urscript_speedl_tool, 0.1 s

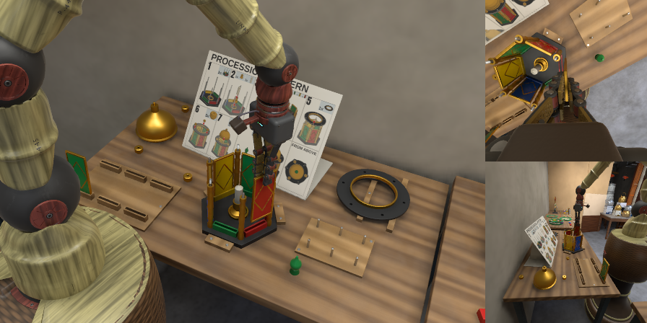R 80 714 794, 0 100 -1, 56 -1 -83, 5. Base. Camera 929, 3 65 76, 100 -4 0

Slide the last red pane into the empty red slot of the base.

speedl(in_tool([-0.002, -0.017, 0.101, 0.00, 0.00, 0.00]), a=5)
rq_move(255)
set_base([0.000, 0.000, 0.00])
